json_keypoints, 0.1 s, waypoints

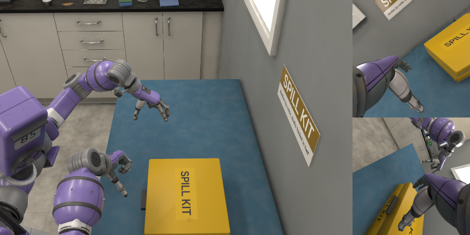R 440 25 1002, 50 0 -87, -1 100 0, 72, tips 15 -13 123, 16 105 123, 6 43 75, -10 40 66. L 501 335 1002, 0 0 -100, -100 0 0, 96, tips 15 12 123, 24 -106 124, 7 -106 126, -10 -40 66. Base. Camera 595 -724 1838, 0 78 -62, 100 -1 0
{"right": {"points": [380.3, 25.0, 1105.6, 440.5, -20.8, 1001.8, 439.6, 71.1, 1001.4], "thumb": [15.3, -12.6, 122.9], "index": [15.7, 105.2, 123.4], "middle": [6.3, 43.2, 74.5], "ring": [-10.0, 40.4, 65.9]}, "left": {"points": [501.2, 334.6, 1122.3, 442.8, 334.6, 1002.5, 558.8, 334.8, 1002.2], "thumb": [14.7, 11.9, 122.7], "index": [23.6, -105.8, 124.3], "middle": [6.5, -106.1, 125.6], "ring": [-9.7, -40.1, 65.7]}, "base": [0.0, 0.0, 0.000]}

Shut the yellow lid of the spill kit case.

{"done": true}
